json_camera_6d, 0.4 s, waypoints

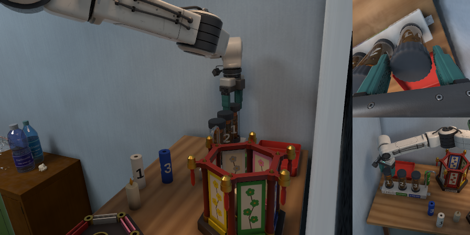R 216 -36 1019, 8 94 32, 71 -28 65, 67. Base. Camera 490, -9 -94 -32
{"arm": {"position": [0.216, -0.036, 1.019], "rotation": [-0.698, -0.173, 0.695, 0.711, -0.279, 0.645], "gripper": 0.067}, "base": [0.000, 0.000, 0.000]}

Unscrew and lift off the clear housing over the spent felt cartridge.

{"arm": {"position": [0.216, -0.037, 1.019], "rotation": [-0.701, -0.172, 0.692, 0.709, -0.280, 0.647], "gripper": 0.028}, "base": [0.000, 0.000, 0.000]}
